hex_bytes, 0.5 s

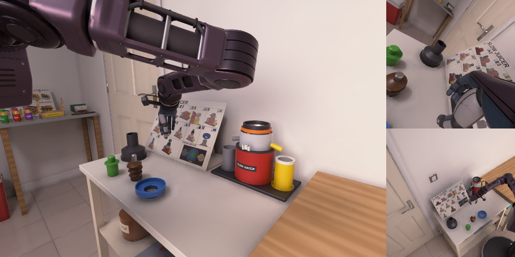R -106 191 695, 0 100 0, -28 0 96, 36, tips 12 15 104, 18 64 105, 4 64 105, -10 64 102, -23 66 92. Base. Camera 367, 0 24 97, 100 2 0

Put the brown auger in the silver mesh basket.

CB790D9778037F55488E1800800800800800800800800800800800800800800800800800800
